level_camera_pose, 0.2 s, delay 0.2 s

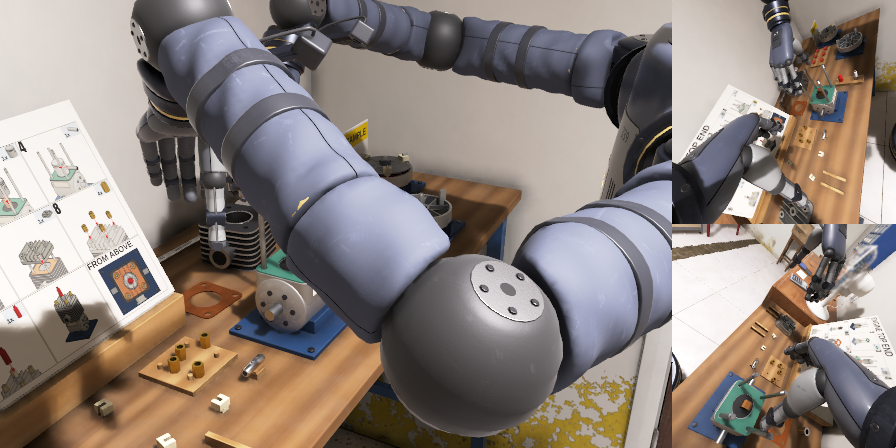R -81 341 884, 3 100 0, -46 1 -89, 96, tips 15 -12 123, 21 104 125, 4 105 125, -13 104 122, -28 101 104. L -127 288 651, 0 100 0, 28 0 -96, 96, tips 15 12 123, 21 -106 124, 4 -106 125, -13 -107 122, -28 -104 102. Base. Camera 1380, -1 42 91, 100 1 0
R480585471503600500454501411096t500500500i500500500m500500500r500500500l500500500 L468572413500600500528500404096t500500500i500500500m500500500r500500500l500500500 B500500500

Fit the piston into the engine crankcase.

R479584476502600500448501415074t500515501i500488501m500485500r500487500l500490504
